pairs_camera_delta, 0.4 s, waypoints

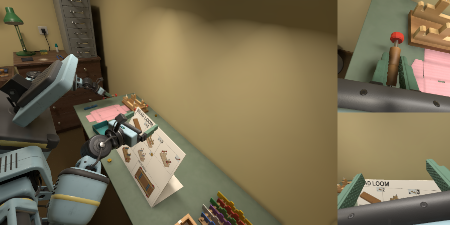R -101 33 637, 53 -35 77, 83 41 -39, 110. L -504 -144 1405, 58 38 72, 60 41 -69, 19. Base. Camera 770, 11 -83 -55

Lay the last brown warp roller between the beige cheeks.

R: position x=+0 y=+0 z=+0 | L: position x=+119 y=-27 z=+15 rotation rx=-9.2 ry=+0.1 rz=-8.7 grip=-19 | base forward=+0 left=+0 turn_left=+0.0
